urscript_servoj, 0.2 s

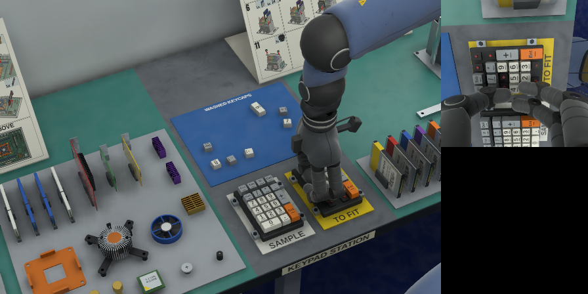R joints 106 19 -111 118 -70 5 7, 610 15 886, 0 -1 -100, -100 -2 0, 5, tips 0 -17 160, 15 15 160, -15 6 159. Torso joints 655. Camera -237 438 1964, 67 -19 -72, -31 -95 -3
servoj([1.8424, 0.3279, -1.9381, 2.0641, -1.2167, 0.0933, 0.1155])
rq_move(247)
set_thumb([0.000, -0.017, 0.160])
set_index([0.015, 0.015, 0.160])
set_middle([-0.015, 0.006, 0.159])
set_torso([0.655])

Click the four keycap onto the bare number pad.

servoj([1.8416, 0.3282, -1.9387, 2.0632, -1.2158, 0.0914, 0.1144])
rq_move(255)
set_thumb([0.000, -0.012, 0.157])
set_index([0.015, 0.010, 0.158])
